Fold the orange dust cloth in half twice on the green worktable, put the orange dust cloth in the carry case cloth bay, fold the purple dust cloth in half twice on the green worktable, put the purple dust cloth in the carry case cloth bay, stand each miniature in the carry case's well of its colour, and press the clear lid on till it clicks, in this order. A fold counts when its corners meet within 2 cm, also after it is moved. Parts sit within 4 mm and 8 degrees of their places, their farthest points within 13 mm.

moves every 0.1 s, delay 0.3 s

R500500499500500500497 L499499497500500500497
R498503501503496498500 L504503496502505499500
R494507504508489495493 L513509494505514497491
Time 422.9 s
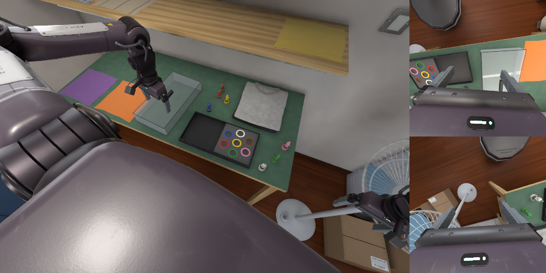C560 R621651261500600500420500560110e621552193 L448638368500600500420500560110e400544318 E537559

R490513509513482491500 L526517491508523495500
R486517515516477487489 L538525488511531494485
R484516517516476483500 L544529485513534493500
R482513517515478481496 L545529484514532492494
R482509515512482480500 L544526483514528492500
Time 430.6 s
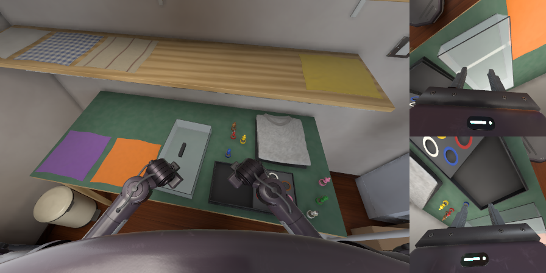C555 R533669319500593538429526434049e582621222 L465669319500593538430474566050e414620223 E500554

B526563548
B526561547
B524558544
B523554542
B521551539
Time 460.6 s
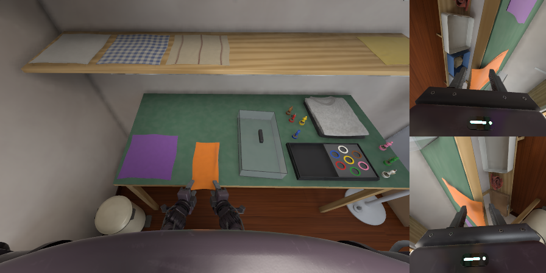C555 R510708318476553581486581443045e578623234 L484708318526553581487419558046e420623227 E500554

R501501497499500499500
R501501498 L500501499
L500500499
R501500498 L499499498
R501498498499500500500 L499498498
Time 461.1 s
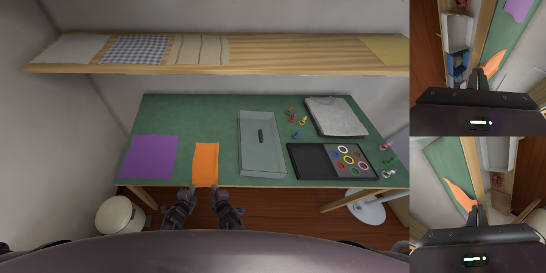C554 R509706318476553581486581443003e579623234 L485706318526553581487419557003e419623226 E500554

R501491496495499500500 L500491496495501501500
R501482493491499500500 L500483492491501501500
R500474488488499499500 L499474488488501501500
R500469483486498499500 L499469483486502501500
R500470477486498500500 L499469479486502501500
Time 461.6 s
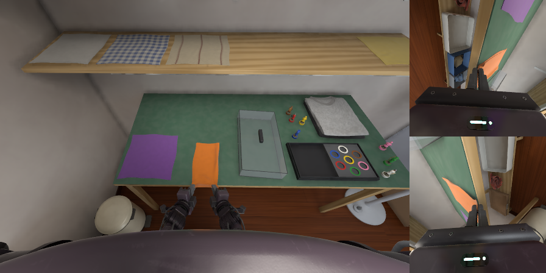C555 R509703316475557578487578439003e584621233 L485703317526557578488422561002e415621225 E500554

R500473474487498500500e522487497 L500473476487502500500
R500476472489498500500 L500476475489502500500
R500479472490498500500 L499479474490502501500
R500481474491499499500 L499481476491501501500
R500484478492499499500 L499484480492501500500
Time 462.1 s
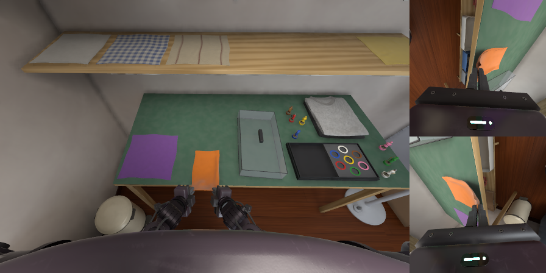C555 R509688305473575561490560421002e597614231 L485688306528575560491440579002e403614221 E500554

R500491487 L499492488
R501498496498500500500
L500500500
R501500500
hold
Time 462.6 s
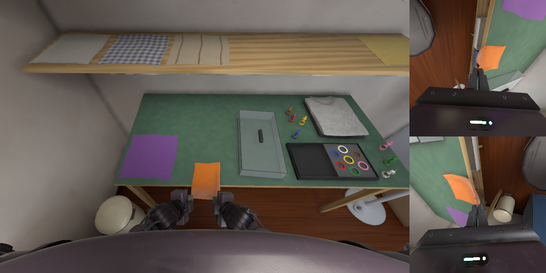C554 R509680295473582550492550414002e601611229 L484680296529582549494450586002e398610219 E500554

hold
R500500496 L499500496
L500500496
R504499509 L503499508
R507498524 L506498523
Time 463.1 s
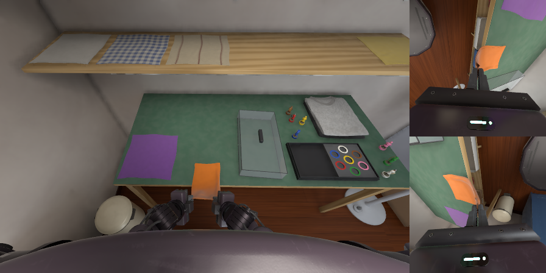C555 R509680295472583549492549413002e601611228 L484680296529582549494450586002e398610218 E500554

R509497537500501500500 L508497535499500500500
R510498544 L509498541
R508503546499499500500 L507504543499499500500
R505510545497497500500 L504511541498498500500
R502518541495497500500 L501518538496498500500e531516521
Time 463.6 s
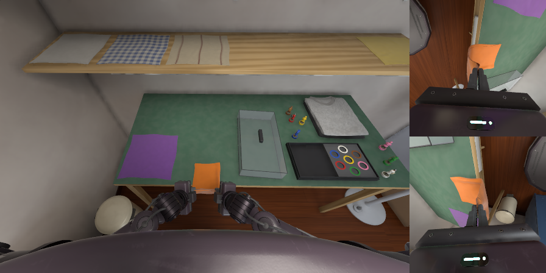C555 R513679308473582550491549413002e600612232 L488679309529582549493451587002e405616224 E500554

R501525537494497500500 L500524536494498500500
R501531533492497500500 L499532532491500500500
R501535527489498500500 L499535527489501500500
R500530518488499499500 L499530518488501500500
R500521510490499499500 L499521509489501500500
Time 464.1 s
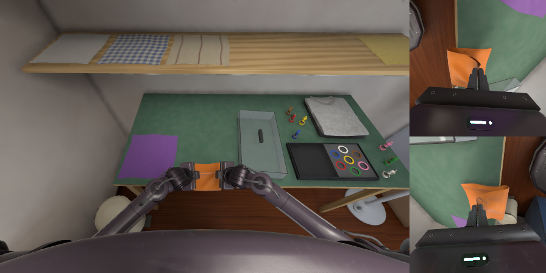C555 R514691330470587540497541409002e588619245 L489691330528587542492459591002e421624237 E500554

R500510503494499499500 L500511502494501500500
hold
hold
hold
hold
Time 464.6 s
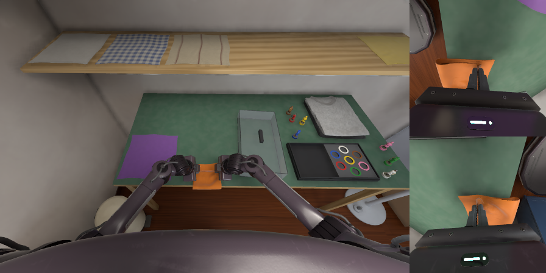C555 R514700335471592527499527404002e579620253 L489700335528592528493472596002e429625245 E500554

hold
hold
hold
hold
hold
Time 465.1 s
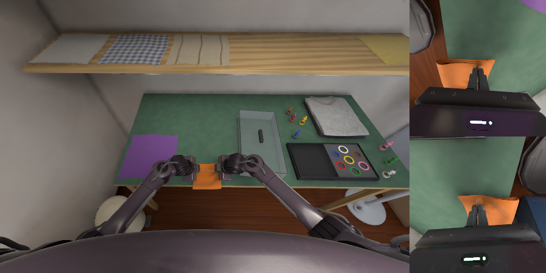C555 R514700335471592527499527404002e579620254 L489700335528592529493472596002e429625246 E500554

L499499499
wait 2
L499500499
R501500500
R501500503499500500500 L499500502499500500500
R500500505498499500500 L499500505498500500500
R500500507498499500500 L499500507497500500500
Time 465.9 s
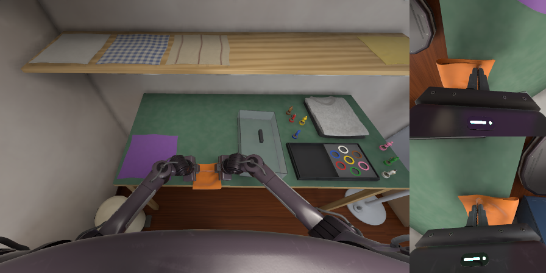C555 R514701336471592527499527404002e579620254 L489700335529592529493472596002e429625246 E500554

R500500507498499500500 L499500507497499501500
R501500504
L499499500500500500500
hold
hold
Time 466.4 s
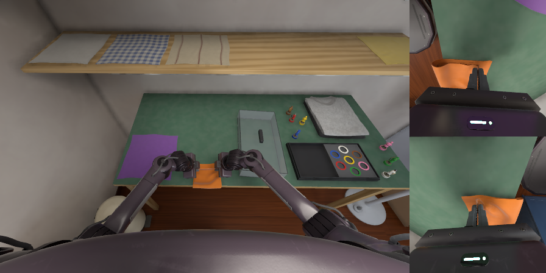C555 R514701339470592523500524403002e576620258 L489701338528593525493476597002e432625250 E500554

hold
hold
R501502501497500499500 L499502501498500500500
R501504501496500499500 L499504502496501500500
R501505502495500500500 L499505503495501500500
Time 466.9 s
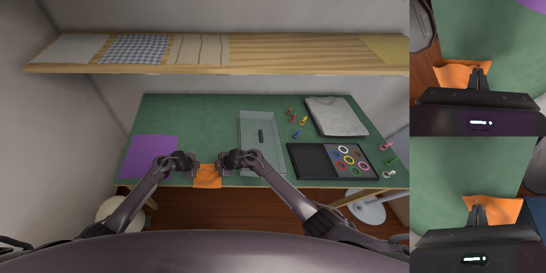C555 R514701339470592523500524403002e576620258 L489701338528593525493476597002e432625250 E500554

R501504502496500500511 L500504503496501500511
R501502502 L500502502
R501499502499500499528 L499500501499500501528
R500498502 L499498502
R499499502 L501498503
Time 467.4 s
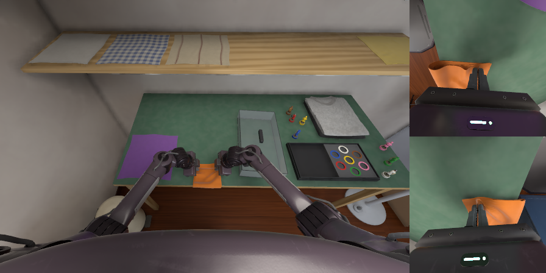C555 R514703340470594517500518402002e573619262 L489703339529594519495482598002e435624254 E500554

hold
R500497500 L500497500
R500486499 L499486499
R501477496502501500506 L498477496502500500506
R506477485509502500500 L493477485509499500500
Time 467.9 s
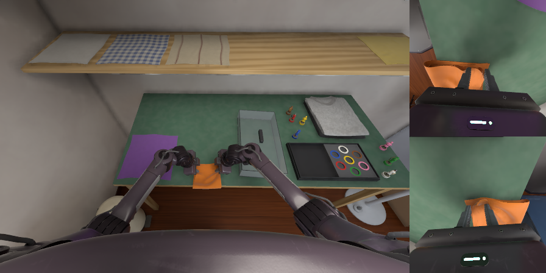C555 R514703341471594516500517401030e571619264 L489703341528594518495483598030e436623256 E500554

R511482472516503500514 L489482474516498500514
R512489463521504501500 L487489465520499499500e454495448
R512495461523504501514 L487495462522499499519e454488451
R513499461523504501500e531487448 L486499462523498499500e458483456
R514500461524505502505e518489449 L485500463524498499504e468482460
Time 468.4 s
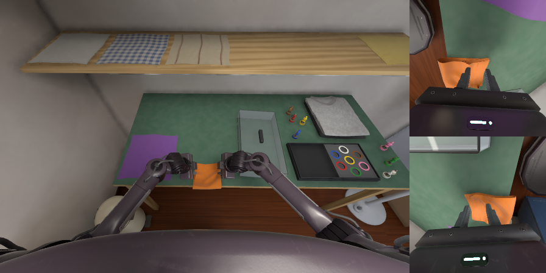C555 R517693333472590533497533406044e582620251 L485693333528590534493467594040e426625243 E500554

R514499465521505501500e510490460 L485499468522498500500
R512498473517504500500 L488499474517498500500
R507499484511502500500 L493500484510499500500
R503501493 L497500494
hold
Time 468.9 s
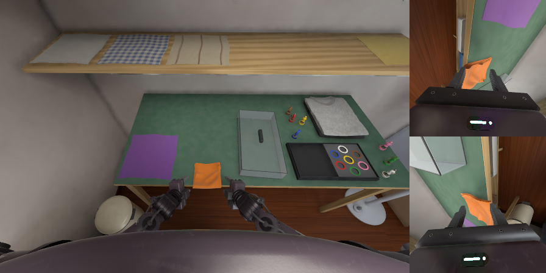C554 R525692315474569567489567427057e598613227 L478692315527568568490432573056e407617221 E500554

R500500500
L500500499
L500500498501500500500
hold
hold
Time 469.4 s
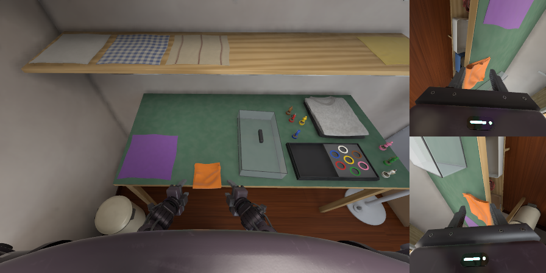C555 R526693312475564572488572431057e598612222 L476693312527564572489428569056e406615217 E500554

hold
hold
L500499500
R500500500 L500499500
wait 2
R497500507495500499460
R493502516488499497460
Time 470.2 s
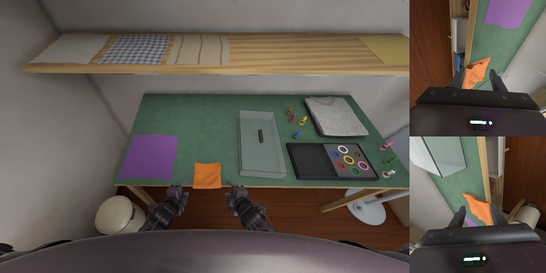C555 R526693312475564572488572431057e598612222 L477693313527564572489428568056e406615217 E500554

R490502524482499496460
R490502529478499495500
R490502530476498494460
R491502530475498494465
R491501529475499495500
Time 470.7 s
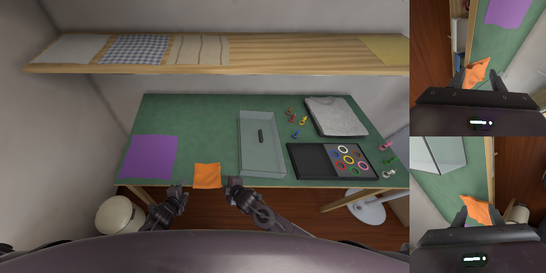C554 R522694322478582554492553416035e593617233 L477693313527564572489428568056e406615217 E500554

R490502526476499495500
R490510519483498497500
R493519513490498498500
R499520510
R501515509499500500500
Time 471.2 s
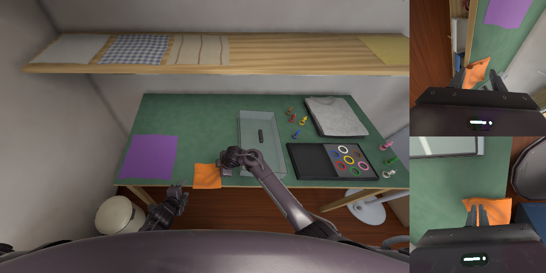C555 R517696337485597517497517401000e571623252 L477693312527564572489428568056e406615217 E500554

R502512507
R501509506
R500504504
R500499501
R500488499
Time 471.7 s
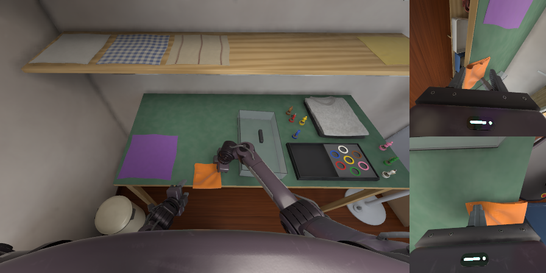C555 R517705342486599510498510401000e563620264 L477693312527564572489428568056e406615217 E500554

R501478497501500500510
R504473491506500501509
R507474482512501502522
R509484473517501504500e544504451
R510494467521501505525e556494449
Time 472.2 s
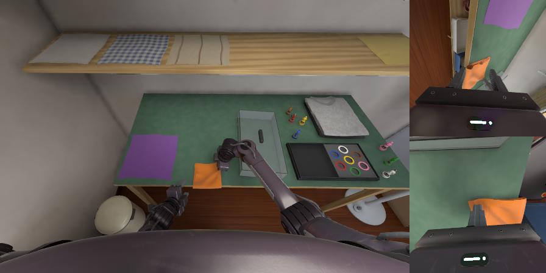C555 R517699343486598512498512401000e563621264 L477693312527564572489428568056e406615216 E500554

R509499463523501505500e558484455
R508499463523501506535e550479461
R509499464523501506500
R510498465522501505514
R509498471519501503500
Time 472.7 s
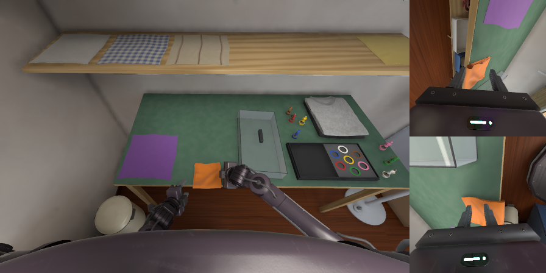C555 R521693325478584550493550413042e592617236 L476692312527564572489428568056e406615217 E500554

R507498479514501502500
R504499489508501501500
R501500496
hold
hold
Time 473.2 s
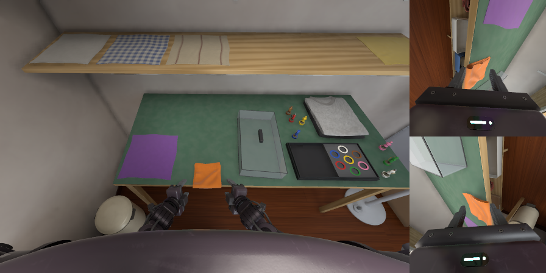C554 R526693312475565572488571431056e599612226 L477693313527564572489428568056e406615217 E500554

hold
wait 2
R489506499503500500500 L507506499503499500500
R478514500506500500500 L514514500506499500500
R469520501508501500500 L520520501508499499500
R468523503509502500500 L521524502509499499500
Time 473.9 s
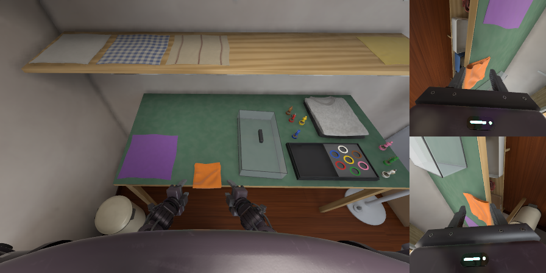C554 R526693312475564573488572432056e599612224 L477693313527564572489428568056e406615217 E500554

R478522506506501501500 L515523505506499500500
R491519509503500500478 L506518509503499500478
R499514510501500500500 L502513508501500500500
R500509507500500500469 L500509505500500500470
R500505504 L500506503
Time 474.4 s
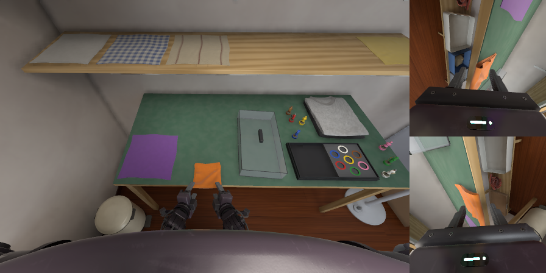C554 R512704314476554581486580442056e581622226 L486704314526554580487420558056e421622220 E500554

R500503502500500500460 L500503502500500500473
R500499502500500500467 L499499501
R500496502500500500468 L499500500499501501493
R500498499 L500497502499500500493
R501501496 L500496501
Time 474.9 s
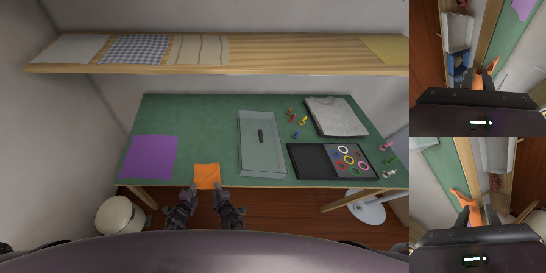C555 R511709318476553581487581443032e576624229 L486708318526552581487419557015e424624223 E500554

R501504495 L499497500
R501504495 L499498499
R502503495 L499498499
R502503495 L499498499
R501503495 L499498499
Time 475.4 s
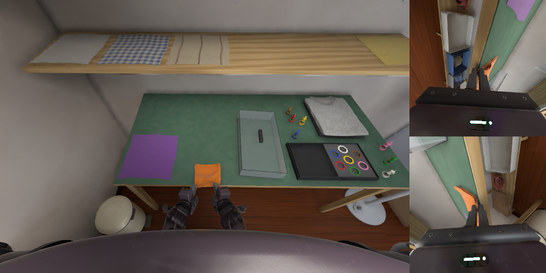C554 R511705319476551582486582445004e577624229 L486707318526553581487419558005e423623223 E500554

R501501496497500500500 L499497500
R501496497495500499500 L500492502498501501500
R502490500493499499500 L500487504494501501500
R501485505489498500500 L499483507489501500500
R501482507486498500500 L500482508486502500500
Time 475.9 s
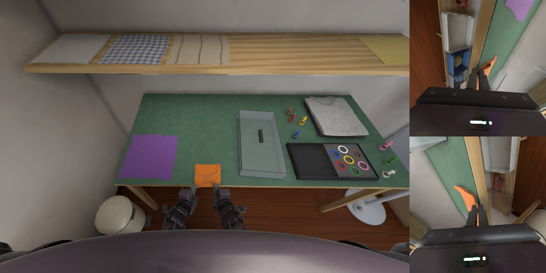C555 R511705319476553582486581443004e578623229 L486706318526553580487419558005e423623222 E500554

R501484506487499499500 L500485507488502501500
R502488504490499499500 L499488504491501501500
R501492502 L499493501495501500500
L499497500498500500500
R501499499500500500500
